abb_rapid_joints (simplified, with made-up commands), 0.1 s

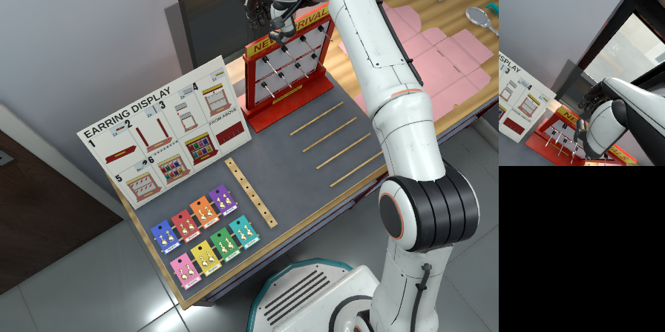R joints 21 25 68 2 63 -49, 748 -187 375, 0 0 -100, 100 7 0, 39, tips 24 49 154, 30 110 178, 6 110 178, -17 110 172, -39 131 154. Torso joints 573. Base. Camera 259 200 1096, 30 -20 -93, -56 -83 0
MoveAbsJ [21.4,24.6,68.4,1.7,63.2,-49.4], v10, fine, tool0;
g_MoveTo 39.2;
Set_thumb [24.2,49.2,154.5];
Set_index [29.9,109.5,178.0];
Set_middle [6.1,109.9,178.3];
Set_ring [-17.5,110.0,172.5];
Set_little [-38.7,130.6,153.7];
Set_torso [572.6];
Set_base [0.0,0.0,0.0];

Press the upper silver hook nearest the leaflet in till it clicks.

g_MoveTo 38.7;
Set_index [29.9,109.3,177.7];
Set_middle [6.2,109.4,177.8];
Set_ring [-17.4,109.1,171.7];
Set_little [-39.6,133.8,152.5];
Set_base [0.1,-0.1,0.0];
